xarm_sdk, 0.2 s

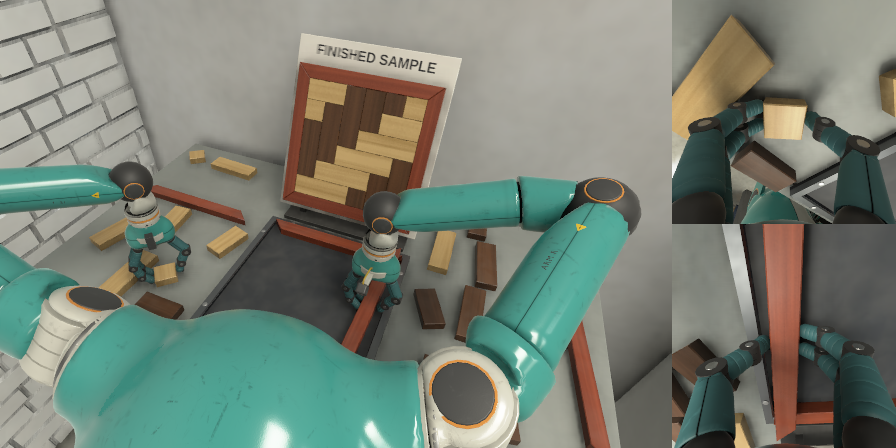R 366 -111 28, -2 1 -100, 18 98 1, 29, tips 0 -23 145, 12 24 146, -12 23 146. L 361 341 17, -1 -1 -100, 56 -83 0, 43, tips 0 31 145, 12 -29 147, -12 -29 147. Base. Camera -137 -122 680, 74 13 -66, 20 -98 3
right.set_servo_cartesian([365.8, -111.4, 28.0, 179.6, -1.4, 169.5])
right.set_gripper_position(195)
right.move_thumb(0.0, -22.9, 145.0)
right.move_index(11.5, 23.6, 146.2)
right.move_middle(-11.5, 22.7, 146.1)
left.set_servo_cartesian([360.8, 341.3, 17.4, 180.0, 0.9, 34.1])
left.set_gripper_position(288)
left.move_thumb(0.0, 30.5, 145.2)
left.move_index(11.5, -29.2, 146.6)
left.move_middle(-11.5, -29.4, 146.6)
base.move(0.0, 0.0, 0.0)

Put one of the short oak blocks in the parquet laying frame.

right.set_servo_cartesian([365.8, -111.4, 34.0, 179.7, -1.4, 169.5])
right.set_gripper_position(222)
right.move_thumb(0.0, -24.4, 145.0)
right.move_index(11.5, 25.2, 146.2)
right.move_middle(-11.5, 24.0, 146.0)
left.set_servo_cartesian([360.8, 341.3, 20.4, 180.0, 0.9, 34.1])
left.set_gripper_position(177)
left.move_thumb(0.0, 21.5, 143.2)
left.move_index(11.5, -23.2, 145.6)
left.move_middle(-11.5, -23.4, 145.6)
